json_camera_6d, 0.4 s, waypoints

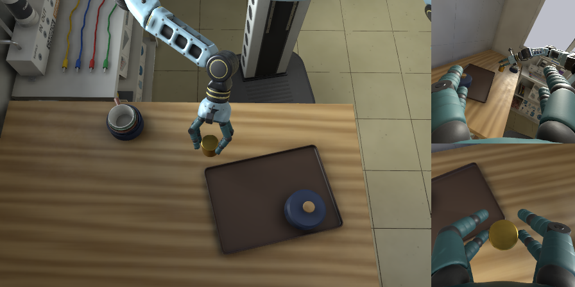R -18 1 948, -16 86 48, -97 -22 8, 41, tips 19 -29 131, 19 29 131, -19 31 132, -19 -30 131. L 534 -160 789, -96 28 -3, -28 -96 -1, 112, tips 19 66 131, 19 -66 131, -19 -66 131, -19 66 131. Base. Camera 1030, 1 -35 -94
{"right": {"position": [-0.018, 0.001, 0.948], "rotation": [-0.177, 0.455, -0.872, -0.971, -0.225, 0.080], "gripper": 0.041, "thumb": [0.019, -0.029, 0.131], "index": [0.019, 0.029, 0.131], "middle": [-0.019, 0.031, 0.132], "ring": [-0.019, -0.030, 0.131]}, "left": {"position": [0.534, -0.160, 0.789], "rotation": [0.035, 0.000, -0.999, -0.277, -0.961, -0.010], "gripper": 0.112, "thumb": [0.019, 0.066, 0.131], "index": [0.019, -0.066, 0.131], "middle": [-0.019, -0.066, 0.131], "ring": [-0.019, 0.066, 0.131]}, "base": [0.000, 0.000, 0.000]}

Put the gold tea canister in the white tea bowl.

{"right": {"position": [-0.136, -0.046, 0.956], "rotation": [-0.304, 0.420, -0.855, -0.912, -0.388, 0.134], "gripper": 0.041, "thumb": [0.019, -0.029, 0.131], "index": [0.019, 0.028, 0.131], "middle": [-0.019, 0.024, 0.130], "ring": [-0.019, -0.024, 0.130]}, "left": {"position": [0.533, -0.161, 0.789], "rotation": [0.036, 0.000, -0.999, -0.277, -0.961, -0.010], "gripper": 0.112, "thumb": [0.019, 0.066, 0.131], "index": [0.019, -0.066, 0.131], "middle": [-0.019, -0.066, 0.131], "ring": [-0.019, 0.066, 0.131]}, "base": [0.000, 0.000, 0.000]}
